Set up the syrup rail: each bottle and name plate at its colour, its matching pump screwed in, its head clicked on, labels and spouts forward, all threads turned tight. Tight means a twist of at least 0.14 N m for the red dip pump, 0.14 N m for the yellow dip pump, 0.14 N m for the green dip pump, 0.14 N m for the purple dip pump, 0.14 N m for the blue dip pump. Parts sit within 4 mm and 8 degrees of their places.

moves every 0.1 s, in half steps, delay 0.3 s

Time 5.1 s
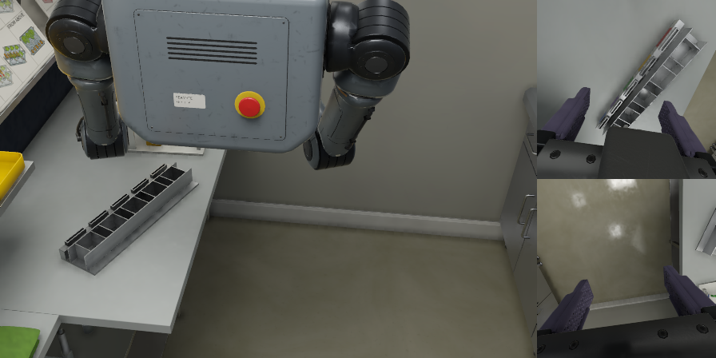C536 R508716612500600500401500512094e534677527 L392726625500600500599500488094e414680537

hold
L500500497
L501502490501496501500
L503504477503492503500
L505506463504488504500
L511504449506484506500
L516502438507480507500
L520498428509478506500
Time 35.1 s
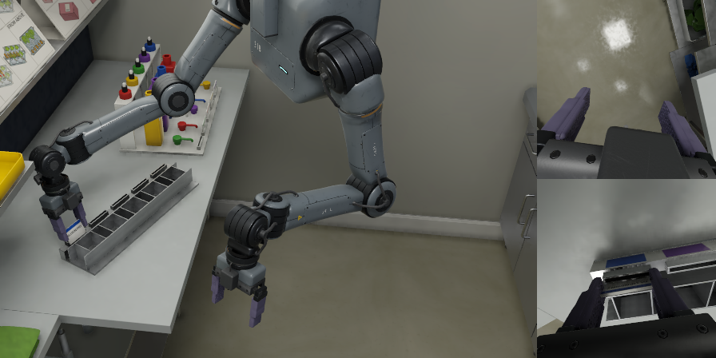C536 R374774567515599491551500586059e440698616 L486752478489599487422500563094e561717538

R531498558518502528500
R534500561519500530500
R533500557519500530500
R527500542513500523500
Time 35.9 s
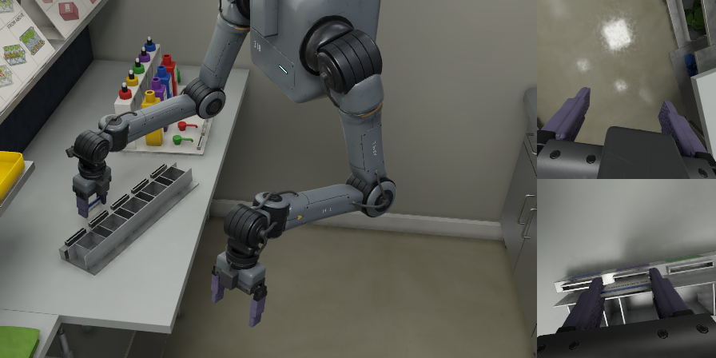C536 R384769585482598510551500586059e458714640 L486752478489599487422500563094e561717538

hold
R489502482502500499500
R478504465502500501500
R466502445
R464504438501502502500
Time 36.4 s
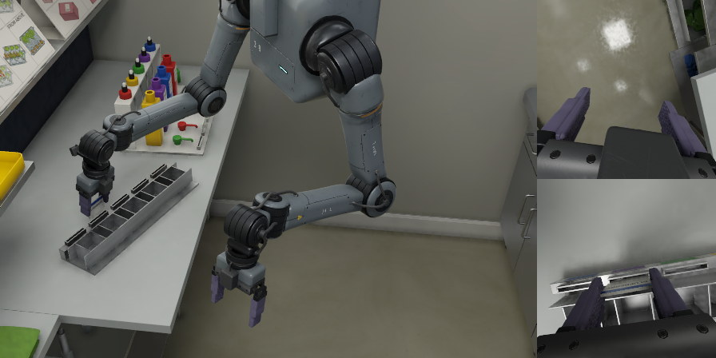C536 R384769586480597512551500586059e458714643 L485752478489599487422500563094e561717538

R467504441501502502500
R472504452501502502500e471476456
R481504468e483484468
R490502480501500502500
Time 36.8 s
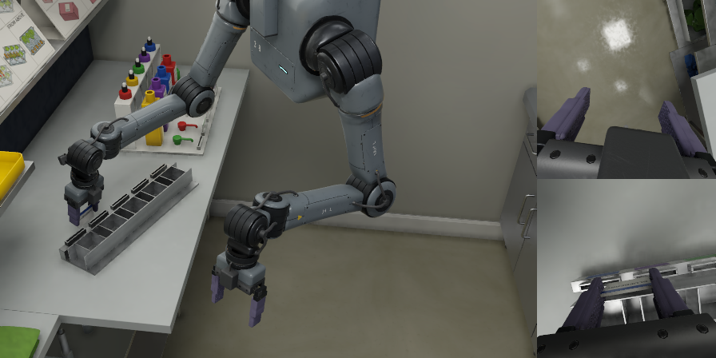C536 R378770575479597513552499585059e449709635 L485752478489598486422500563094e561717538

R495500491
hold
hold
R502506499498500501500
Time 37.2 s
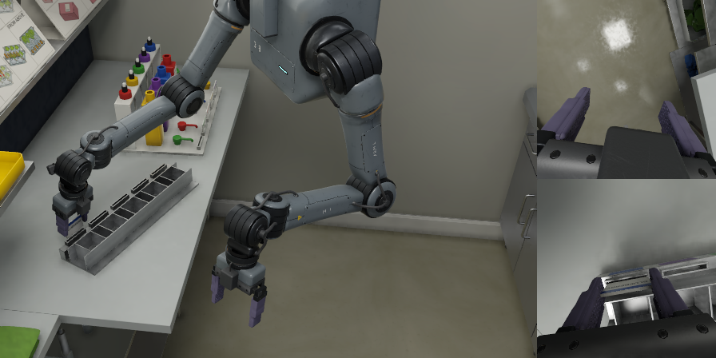C536 R373771567478597514553499585059e444705627 L486752478489599486422500563094e561717538

R502512499
R502510501
R500504500
R498502501
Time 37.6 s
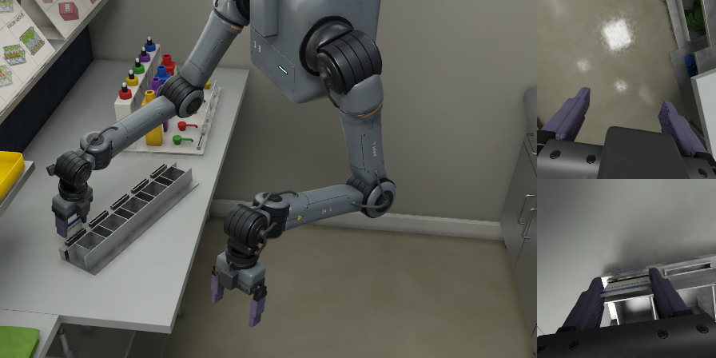C536 R373772567478597513553500585059e444705627 L485752478489599487422500563094e561717538

R498502501
R499502502
R497502503
R498502501
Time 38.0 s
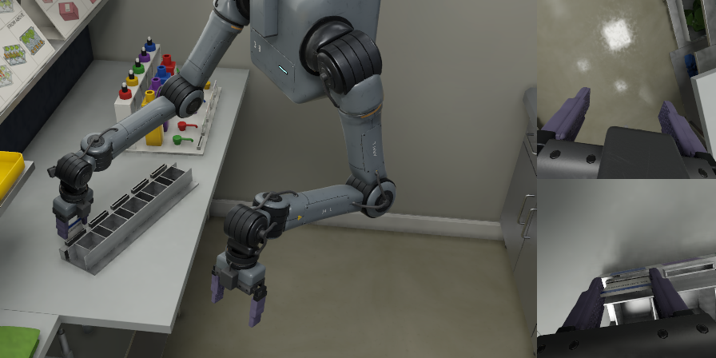C536 R373773567478597513553500585059e444705627 L485752478489599487422500563094e561717538

R498502501
R500504500
R500506500
hold
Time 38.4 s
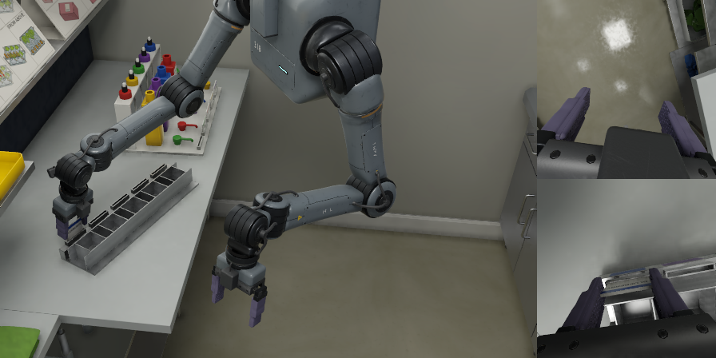C536 R373774567478597513553500585059e444705627 L486752478489599487422500563094e561717538

R500502500
hold
hold
R500504500
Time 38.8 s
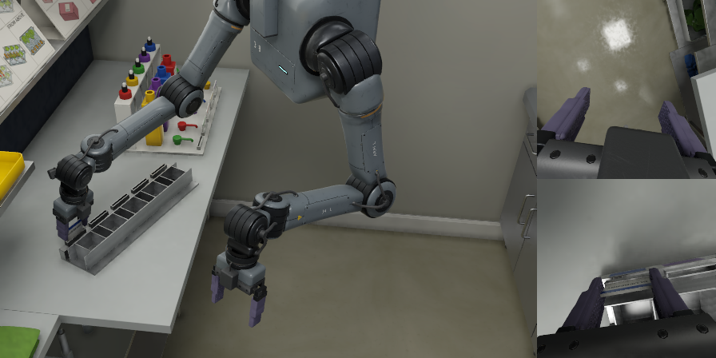C536 R373775567478597513553500585059e444705627 L485752478489599487422500563094e561717538

R500508500
R500510500
R500508500
hold
hold
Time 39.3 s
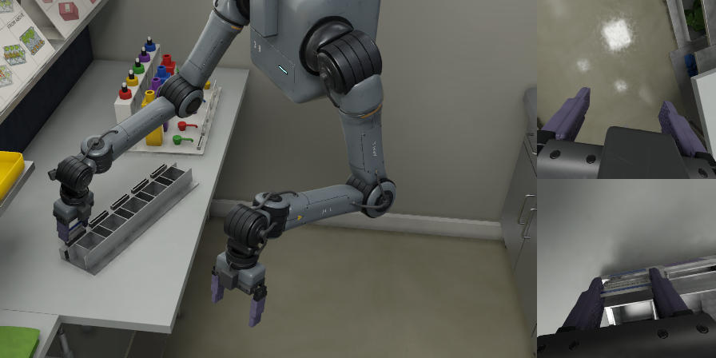C536 R373776567478597513553500585059e444705626 L485752478489599487422500563094e561717538

R500502500500500500515
hold
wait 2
R500500500
hold
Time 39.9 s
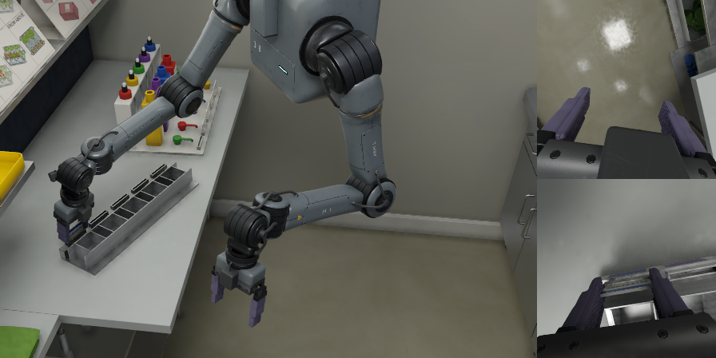C536 R373777567478597513553500585059e444705626 L485752478489599487422500563094e561717538

R499496498
R500478500
R501460502498502501500
R506458513494518500500
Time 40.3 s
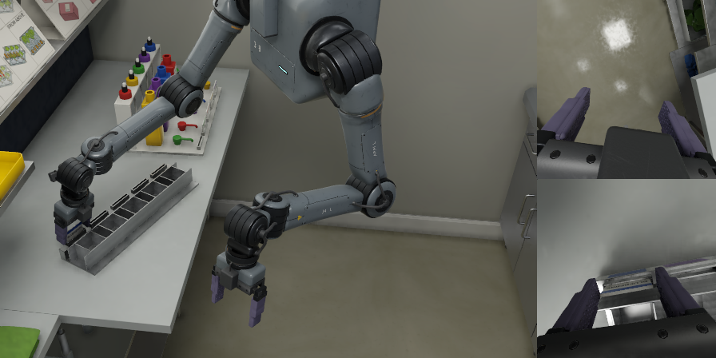C536 R373777567478597513553500585074e444705626 L485752478489599487422500563094e561717538

R512466521492534500500
R509480516494526502500
hold
R501500502500502500503e508502498
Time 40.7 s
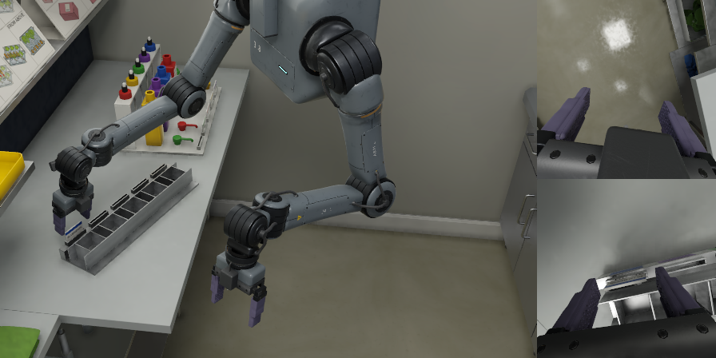C536 R374769569479597512560503580074e446706628 L485752478489599487422500563094e561717538

R514496529496518499500
R537490564490540501500
R546490591490548501500
R548494597490544501503
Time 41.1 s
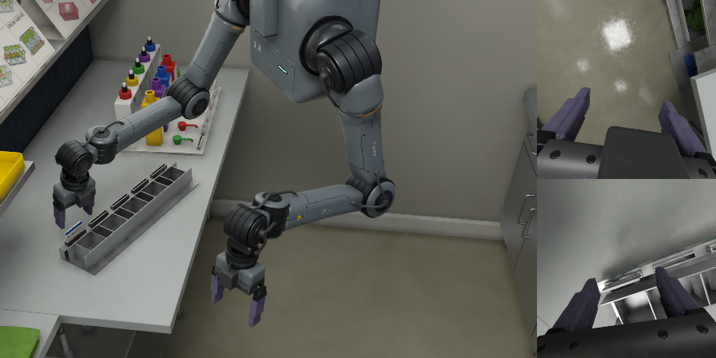C536 R375767571480597512568505573074e448708630 L485752478489598487422500563094e561717538

R548498595490542501500
R548502595492542500500
R548504595492542500500
R547502593492540500500
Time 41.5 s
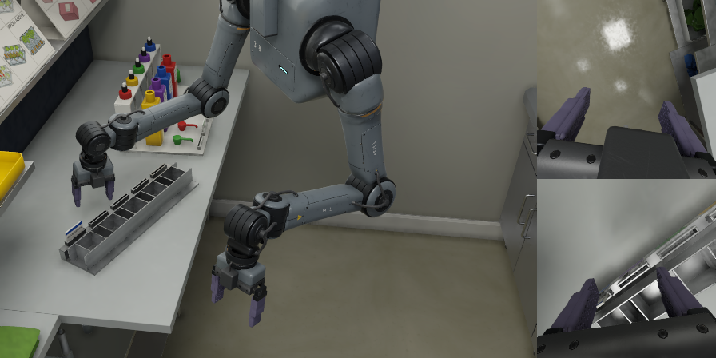C536 R385765590482598510588511546077e460715643 L485752478489599487422500563094e561717538

R549500592494540500500
R549502592494542500500
R548502595494542500500
R548502595494542500500
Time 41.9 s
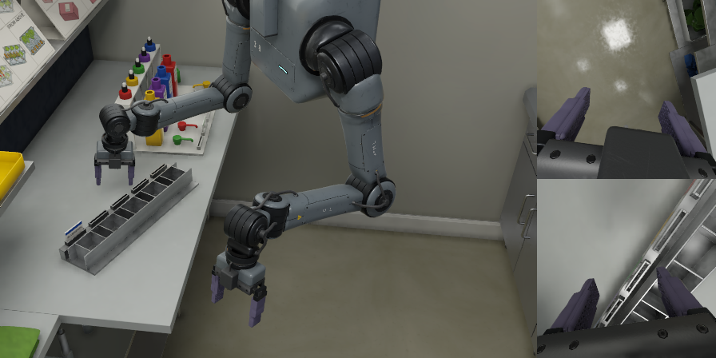C536 R396765611485599508598514515077e476718656 L485752478489599487422500563094e561717538

R547502593494542500500
R549502592493544498500
R547502593493544498500e567492487
R547502593494542500500
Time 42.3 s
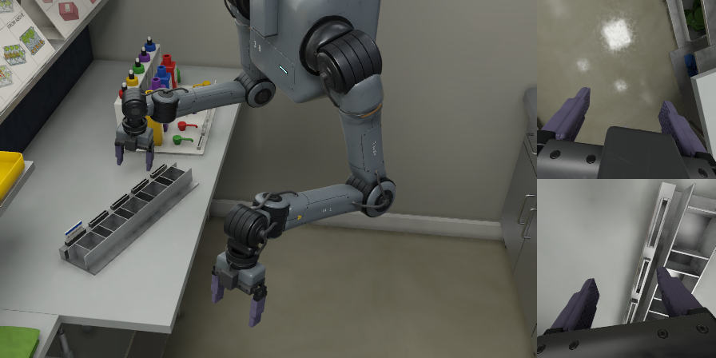C536 R406765632487599507597514482077e493718663 L485752478489599487422500563094e561717538

R545504593496542499500
R547504593495544497500
R547504593495542497500e524496452
R547504593496542499500e510498454
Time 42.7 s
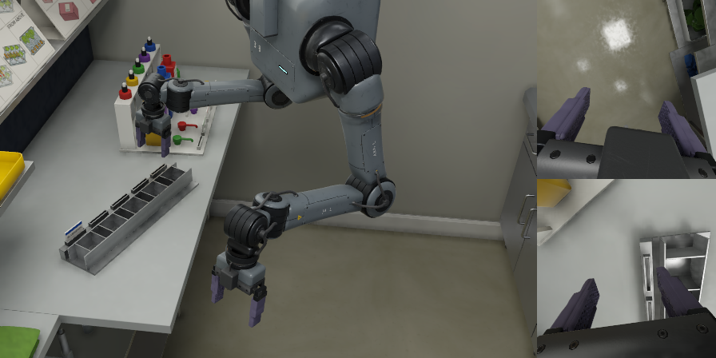C536 R417766653490599505586511451077e509716658 L485752478489599487422500563094e561717538

R545502593498542499500
R545502591497540497500e485504477
R547502593497540497500e478508496
R545502593497540497500e473508508
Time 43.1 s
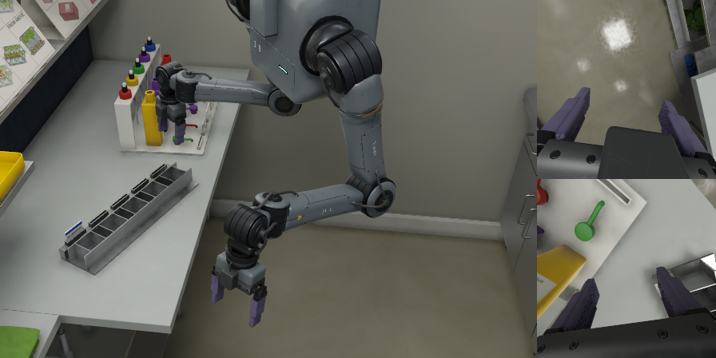C536 R428766673493600503566507425077e515715646 L486752478489598487422500563094e561717538

R545502593497542497500e468510513
R545504591497544497500e468510518
R540512584497548497500
R535518573497552497500
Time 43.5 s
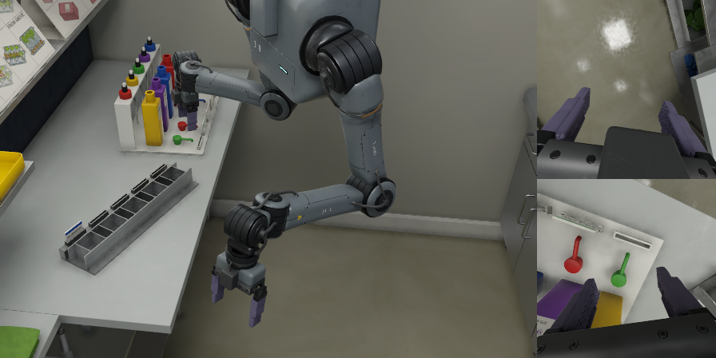C536 R439767694496600502539504408077e511716643 L486752478489599487422500563094e561717538

R524520547497544497500
R510518522499532496500
R504512507499518496500
hold
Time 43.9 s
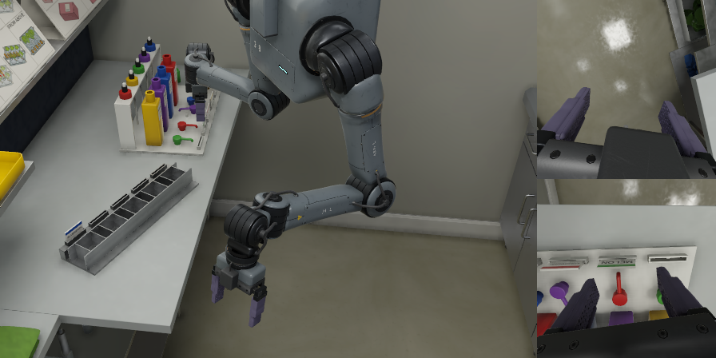C536 R447769711498600500503500400077e503718646 L485752478489599487422500563094e561717538

R500502500
hold
hold
hold
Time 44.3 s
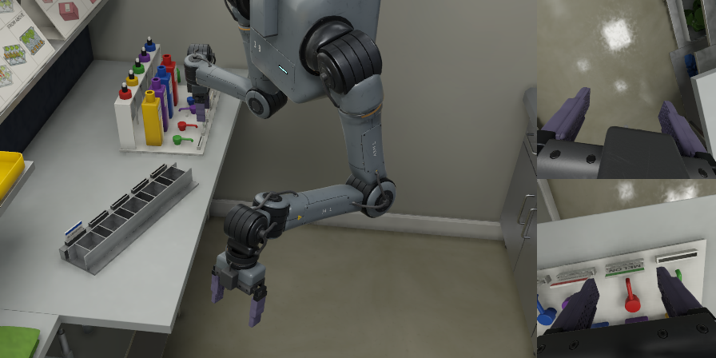C536 R448771713500600499492499400077e502718648 L485752478489599487422500563094e561717538

R499518502502500501500
R499536504
R498540501
R499534502
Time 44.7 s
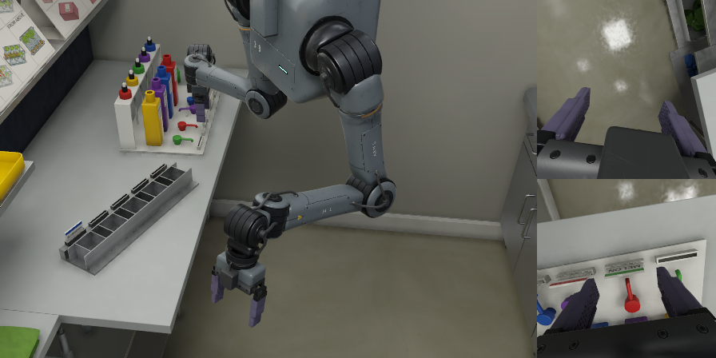C536 R448772713500600500492500400077e501718648 L486752478489599487422500563094e561717538

R501526502
R502518499
R502510499
hold
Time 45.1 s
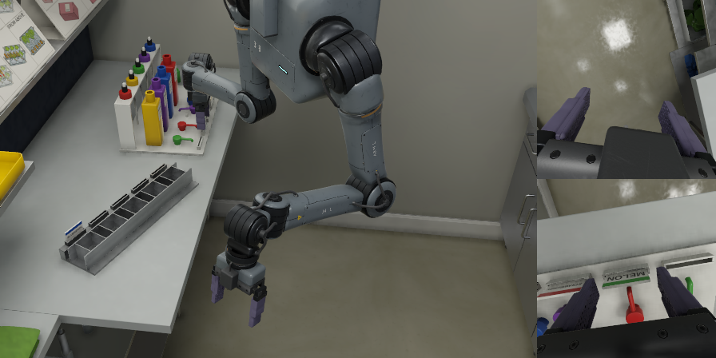C536 R448780714500600500492500400077e494719643 L485752478489599487422500563094e561717538

hold
R500498500500500500460
R500500500500500500460
R500500500500500500460
hold
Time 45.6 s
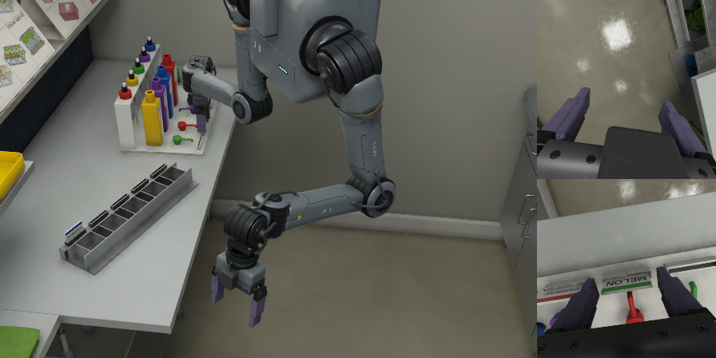C536 R448782714500600500492500400077e491719641 L485752478489599487422500563094e561717538

hold
R500500500500500500460
R500500500500500500490
R500500500500500500490
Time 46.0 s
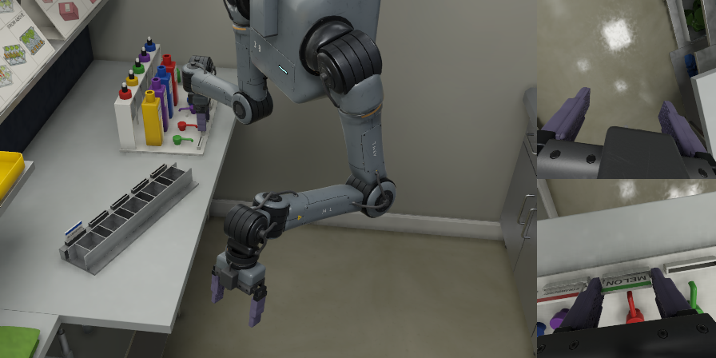C536 R448782714500600500492500400060e491719641 L485752478489599487422500563094e561717538

R500500500500500500490
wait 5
R498482501500498500500
R498464499500492500500
R494460485500472500500
R484464465500452500500
R471474435498440501500
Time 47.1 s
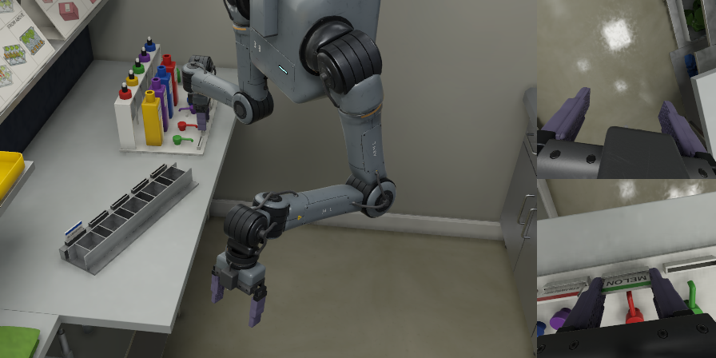C536 R448780714500600501493501400059e493719642 L485752478489598487422500563094e561717538

R464482417500436500500
R457488406500438500500
R456490402498442501500
R454492403498442501500e529492515
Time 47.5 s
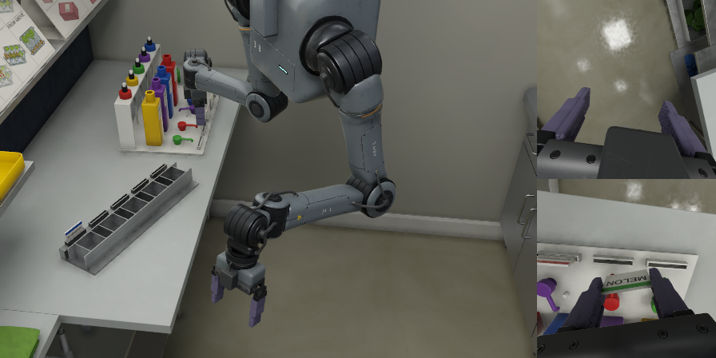C536 R444773706500600501525501403059e503718643 L486752478489599487422500563094e561717538

R454492403500442500500
R452492403500442500500
R452492403498440501500
R452492403498438501500
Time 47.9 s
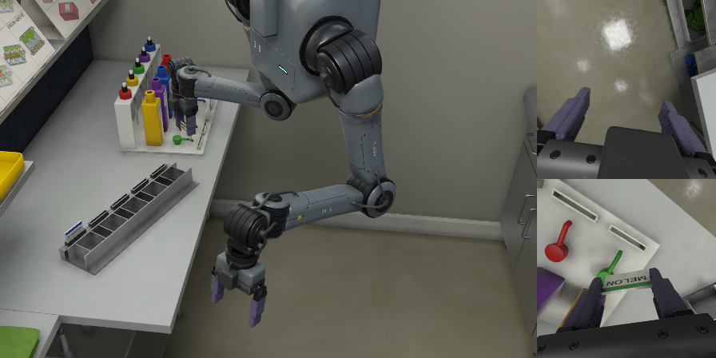C536 R435770685500600501565501424059e512716643 L485752478489599486422500563094e561717538

R452494403498438501500
R452496405500440500500
R450496404500440500500
R450494404498440501500
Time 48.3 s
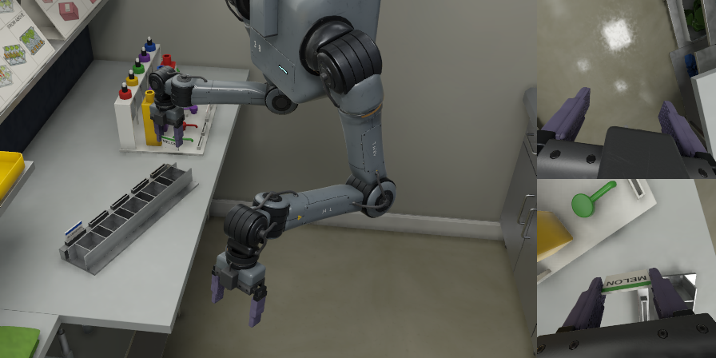C536 R425769663500600501592500462059e512716651 L485752478489599487422500563094e561717538

R449494402498440501500
R450494404498442501500
R452494403498442501500
R452494403500442500500
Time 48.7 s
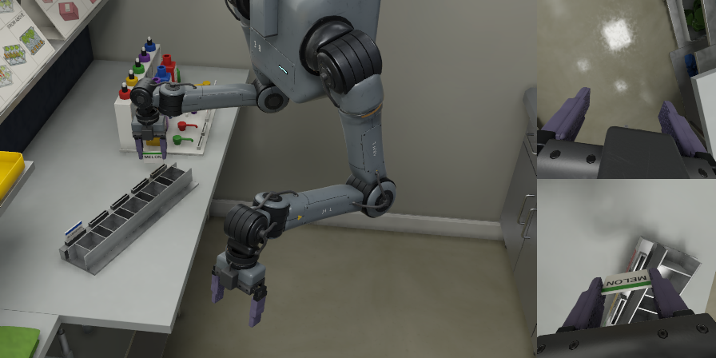C536 R415768642500600501600500507059e503718654 L485752478489599487422500563094e561717538

R454496405500440500500
R460504416498438501500
R468512432498440501500
R481516462500452500500
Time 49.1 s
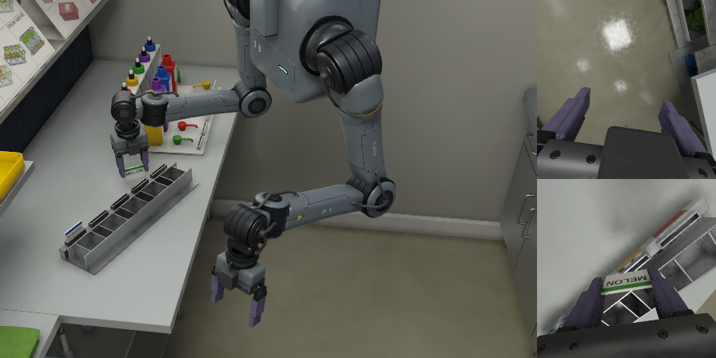C536 R404767620500600501587499550059e489719650 L486752478489598486422500563094e561717538

R491516484501468502500
R499512496498484501500
hold
hold
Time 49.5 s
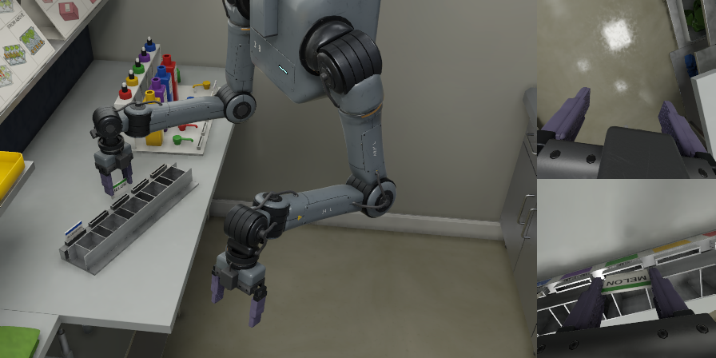C536 R397769606500600501557499582059e479719643 L485752477489598486422500563094e561717538

hold
R499502498
R501506496499500498500
R499506496
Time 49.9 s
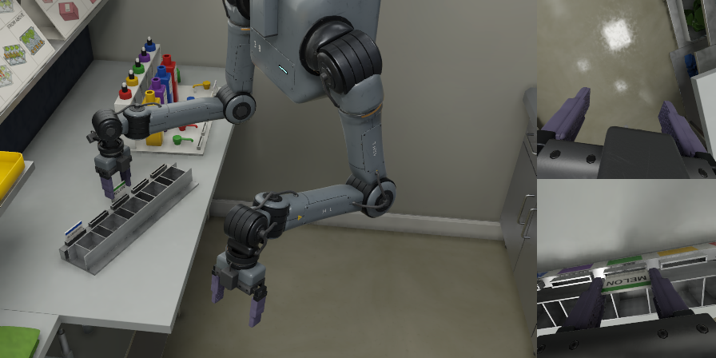C536 R397770605500600500551500586059e479719642 L485752478489599487422500563094e561717538

R498504501
R499502502
R499502502
R498502501
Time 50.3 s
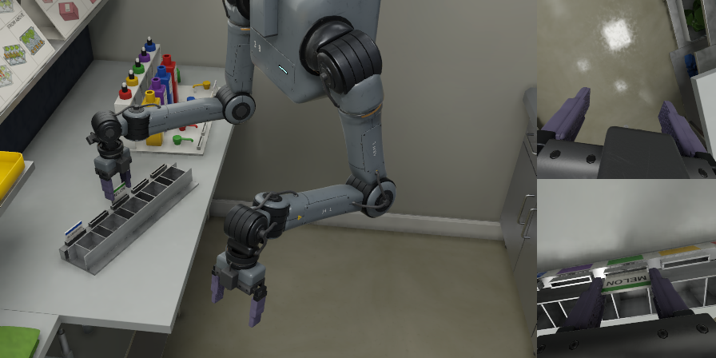C536 R397771604501600500551500586059e479719641 L485752478489599487422500563094e561717538

R496502501
R498502501
R502502499
R504504499
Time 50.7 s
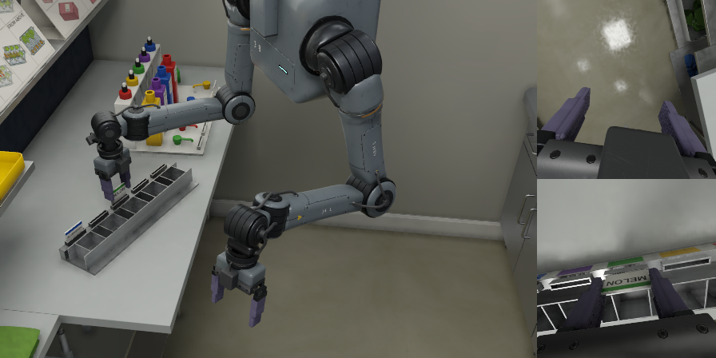C536 R396772605501600500551500586059e479719641 L485752478489599487422500563094e561717538

R502508499
R502508499
hold
hold
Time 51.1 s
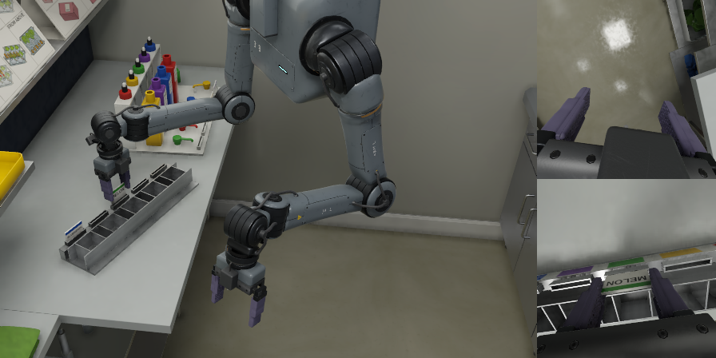C536 R396772605500600500551500586059e479719641 L485752478489599487422500563094e561717538

R502504499
R502500499
R502498499
R502498499
hold
R502500499
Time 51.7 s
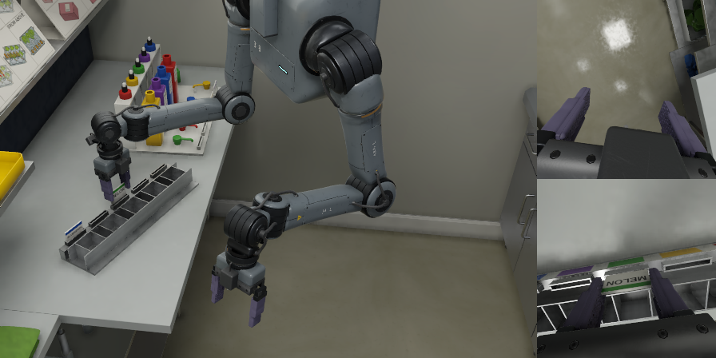C536 R396772605501600500551500586059e479719641 L485752478489599487422500563094e561717538

R502504499
R500506500
R500508500
R498510501
R500510500
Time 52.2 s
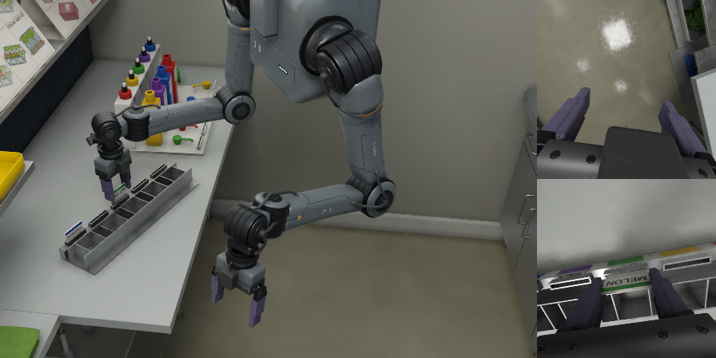C536 R397772604501600500551500586059e479719641 L485752478489599487422500563094e561717538

R500510500
R500508500
R500506500
hold
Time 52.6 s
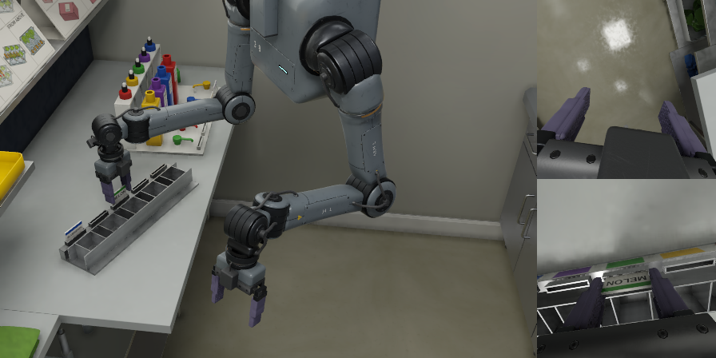C536 R397774605501600500551500586059e479719641 L486752478489599487422500563094e561717538

hold
hold
R500500500500500500515
hold
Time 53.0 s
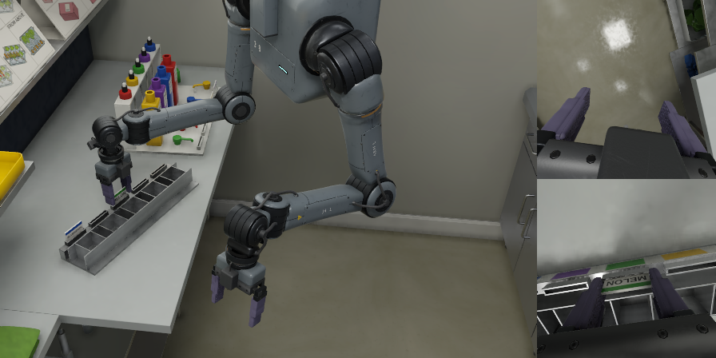C536 R397775604501600500551500586059e479719641 L485752478489599487422500563094e561717538

hold
hold
hold
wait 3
R500490500
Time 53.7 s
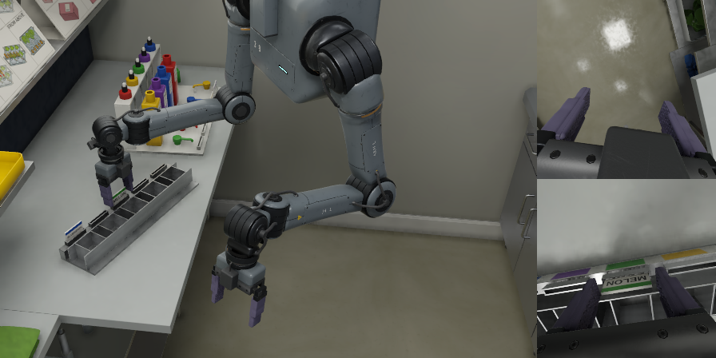C536 R397775604501600500551500586074e479719641 L485752478489599487422500563094e561717538

R500470500
R502458506500510500500
R506462515499528498500
R519474536501544496503e514502521
R533482564501556496500
